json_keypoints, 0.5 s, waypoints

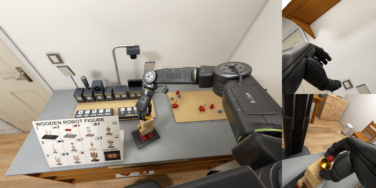R 425 -112 1087, -22 -14 -97, -57 82 1, 29, tips 12 19 104, 20 60 105, 6 60 105, -8 34 55, -18 33 49. L 461 363 1430, 78 -19 -59, -62 -13 -77, 50, tips 13 -8 104, 17 -71 106, 3 -70 105, -11 -71 102, -23 -72 92. Base. Head -12 48. Camera 130 -15 1601, 65 -14 -74, -21 -98 0
{"right": {"points": [450.7, -94.3, 1202.7, 438.6, -131.6, 1086.7, 410.6, -91.7, 1087.0], "thumb": [12.1, 18.7, 104.1], "index": [20.2, 60.4, 105.5], "middle": [5.5, 59.7, 104.8], "ring": [-8.0, 33.9, 54.9], "little": [-18.1, 33.3, 49.0]}, "left": {"points": [366.8, 385.0, 1500.8, 439.2, 358.0, 1402.6, 482.2, 367.1, 1456.5], "thumb": [12.5, -8.1, 104.3], "index": [17.4, -70.7, 105.6], "middle": [3.2, -69.8, 104.8], "ring": [-10.6, -70.7, 102.2], "little": [-23.1, -72.0, 91.7]}, "base": [0.0, 0.0, 0.000], "head": [-0.217, 0.837]}

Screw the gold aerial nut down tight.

{"right": {"points": [450.7, -94.1, 1202.5, 431.9, -122.0, 1086.6, 417.5, -101.5, 1086.7], "thumb": [12.2, 24.7, 104.9], "index": [19.9, 52.9, 105.7], "middle": [5.5, 50.7, 105.7], "ring": [-8.0, 33.9, 55.8], "little": [-17.3, 32.6, 50.1]}, "left": {"points": [367.0, 385.0, 1500.8, 439.3, 358.1, 1402.6, 482.4, 367.1, 1456.5], "thumb": [12.5, -8.2, 104.2], "index": [17.9, -70.8, 105.6], "middle": [3.2, -70.3, 105.3], "ring": [-10.6, -71.0, 102.2], "little": [-23.2, -72.0, 91.8]}, "base": [0.0, -0.1, 0.000]}
